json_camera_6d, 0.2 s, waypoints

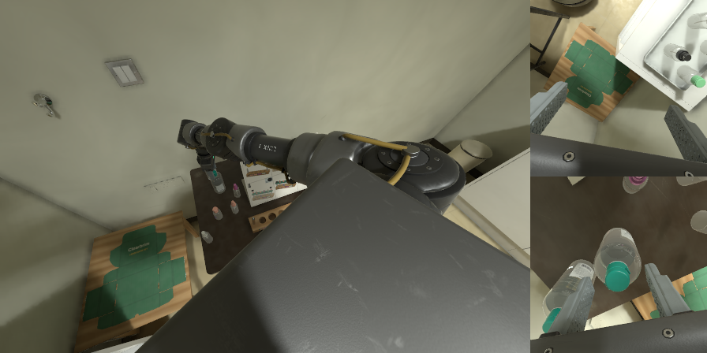R -257 -24 875, 0 58 81, 8 81 -58, 58. L -611 295 152, 0 58 81, -72 57 -40, 110. Base. Head -44 54. Camera 864, 0 -58 -81
{"right": {"position": [-0.257, -0.024, 0.875], "rotation": [0.997, -0.064, 0.047, 0.079, 0.810, -0.581], "gripper": 0.058}, "left": {"position": [-0.611, 0.295, 0.152], "rotation": [0.696, 0.584, -0.418, -0.718, 0.567, -0.404], "gripper": 0.110}, "base": [0.000, 0.000, 0.000], "head": [-0.771, 0.950]}

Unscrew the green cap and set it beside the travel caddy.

{"right": {"position": [-0.257, -0.018, 0.887], "rotation": [0.988, 0.124, -0.094, -0.155, 0.803, -0.576], "gripper": 0.018}, "left": {"position": [-0.611, 0.294, 0.153], "rotation": [0.696, 0.584, -0.418, -0.718, 0.566, -0.405], "gripper": 0.110}, "base": [0.000, 0.000, 0.000], "head": [-0.768, 0.949]}
